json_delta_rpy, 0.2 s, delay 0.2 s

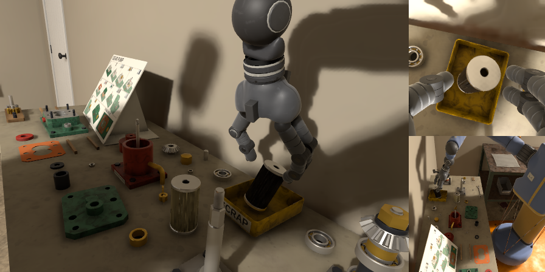R 773 -441 969, 37 -11 -92, -27 -96 1, 67, tips 0 -42 177, 15 47 178, -15 47 178. Base. Camera 330 -504 1163, 85 40 -34, 44 -89 7

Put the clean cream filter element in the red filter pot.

{"arm": {"position": {"x": -28.5, "y": 24.9, "z": 4.8}, "rotation": {"roll": -0.5, "pitch": -2.1, "yaw": 1.4}, "grip": 0.41}}
